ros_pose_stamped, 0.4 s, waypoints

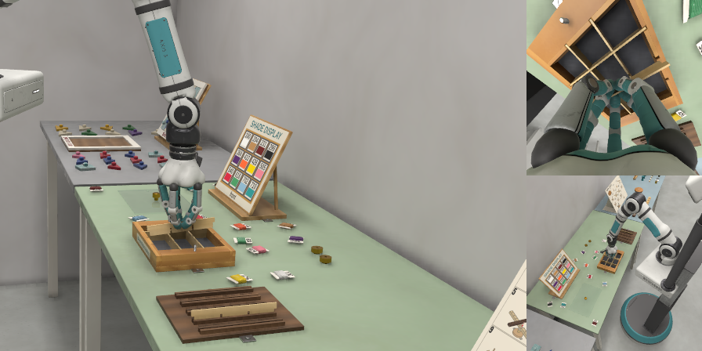R 509 62 929, -1 3 -100, 33 -94 -3, 11, tips 0 -10 145, 10 -3 147, 8 13 147, -8 13 146, -8 -1 150. Base. Camera 628 -1532 1394, 4 98 -21, 100 -3 6
pose: {position: {x: 0.5092, y: 0.0616, z: 0.9295}, orientation: {x: -0.986, y: -0.168, z: 0.002, w: 0.017}}
gripper: {position: 0.0113}
thumb: {thumb_x: 0.0000, thumb_y: -0.0103, thumb_z: 0.1455}
index: {index_x: 0.0101, index_y: -0.0025, index_z: 0.1469}
middle: {middle_x: 0.0080, middle_y: 0.0129, middle_z: 0.1466}
ring: {ring_x: -0.0077, ring_y: 0.0134, ring_z: 0.1465}
little: {little_x: -0.0079, little_y: -0.0012, little_z: 0.1502}
base: {forward: 0.0000, left: 0.0000, turn_left: 0.000}

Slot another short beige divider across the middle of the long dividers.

pose: {position: {x: 0.5096, y: 0.0591, z: 0.9246}, orientation: {x: -0.985, y: -0.168, z: 0.021, w: 0.037}}
gripper: {position: 0.0000}
thumb: {thumb_x: 0.0000, thumb_y: -0.0069, thumb_z: 0.1434}
index: {index_x: 0.0059, index_y: 0.0003, index_z: 0.1443}
middle: {middle_x: 0.0060, middle_y: 0.0080, middle_z: 0.1443}
ring: {ring_x: -0.0061, ring_y: 0.0081, ring_z: 0.1440}
little: {little_x: -0.0028, little_y: 0.0048, little_z: 0.1470}
